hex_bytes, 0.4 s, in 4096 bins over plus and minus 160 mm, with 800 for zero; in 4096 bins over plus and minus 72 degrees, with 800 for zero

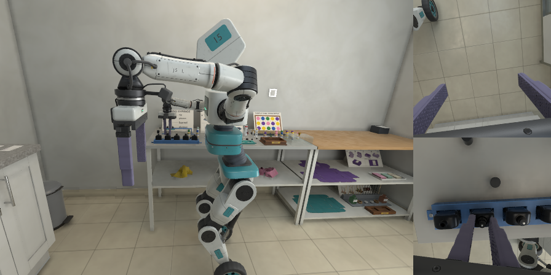R -287 391 1437, 1 100 0, 100 -1 -10, 25. L -178 224 464, 0 100 0, 10 0 -100, 128. Base. Camera 469, 1 28 96, 100 -4 0

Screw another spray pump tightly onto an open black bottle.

7FD7FB8018077FA2A4CDF800800800800800800000800800800
